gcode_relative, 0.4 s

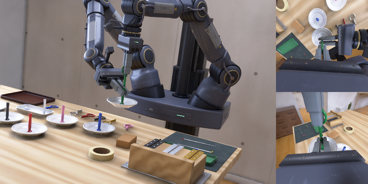R 536 -74 937, 47 80 -37, 86 -50 0, 9. L 534 -73 1013, 1 0 -100, -71 -71 -1, 4. Camera 1753 424 1223, -92 -34 -21, -36 92 12

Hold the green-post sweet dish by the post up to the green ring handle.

T1 G91 G1 X0.0 Y0.0 Z0.0 A0.0 B0.0 C0.0 S0.1
T2 G91 G1 X-0.1 Y0.0 Z-6.9 A0.0 B0.0 C0.0 S0.2
